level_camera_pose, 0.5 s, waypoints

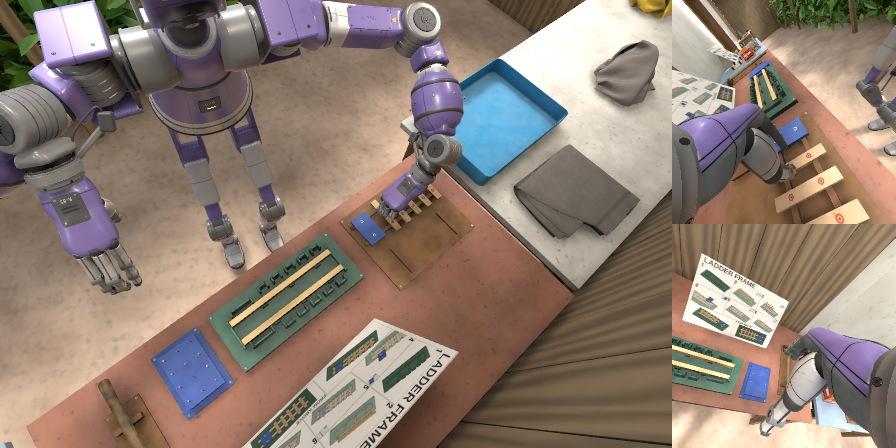R -291 588 222, 0 100 0, 42 0 -91, 96, tips 15 -12 123, 21 106 124, 4 106 125, -13 107 122. L 210 909 477, -1 100 0, 76 1 64, 15, tips 15 -26 124, 15 -68 125, 6 -44 74, -10 -41 66. Base. Camera 1770, 7 90 42, 100 -8 0
R427647305500600500542500409096t500500500i500500500m500500500r500500500 L553727369499600500576501564015t500500500i500500500m500500500r500500500 B500500500

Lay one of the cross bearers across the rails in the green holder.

L553736369500600500577500564015i499501500m500500501
